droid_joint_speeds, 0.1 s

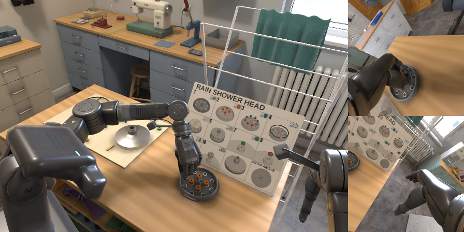R joints 109 49 -58 88 -100 97 -158, 557 -277 255, 0 0 -100, 97 24 0, 96, tips 15 -12 123, 21 106 124, 4 106 125, -13 107 122, -28 104 102. L joints 104 31 -87 77 127 -81 -66, 515 82 69, 0 0 -100, 37 93 0, 2, tips 15 -35 125, 16 -61 126, 7 -44 70, -10 -41 62, -21 -40 56. Torso joints 191. Base. Camera 61 -323 748, 57 58 -58, 73 -68 3

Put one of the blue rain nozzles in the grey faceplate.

[0.00, 0.00, 0.00, 0.00, 0.00, 0.00, 0.00, 0.00, 0.000, 0.000, 0.000, 0.000, 0.000, 0.000, 0.000, 0.000, 0.000, 0.000, 0.000, 0.000, 0.000, 0.000, 0.000, -0.09, -0.10, -0.05, -0.02, -0.08, -0.03, -0.24, 1.00, 0.000, 0.000, 0.000, 0.000, 0.000, 0.000, 0.000, 0.000, 0.000, 0.000, 0.000, 0.000, 0.000, 0.000, 0.000, 0.000, 0.000, 0.000, 0.00]
